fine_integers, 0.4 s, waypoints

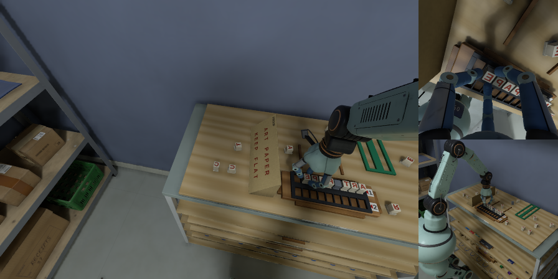R 405 -30 923, 1 0 -100, 0 -100 0, 27, tips 0 -20 145, 20 10 146, -20 10 146. Base. Camera 49 225 1489, 61 12 -78, 20 -98 0
40525,-2995,92285,31395,47,154,2677,0,-1988,14505,1989,1025,14604,-1951,994,14609,0,0,0

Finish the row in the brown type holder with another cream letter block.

39448,-9979,95341,31209,-3296,192,3054,0,-2337,14618,2028,1022,14601,-2031,1124,14607,-3,10,1
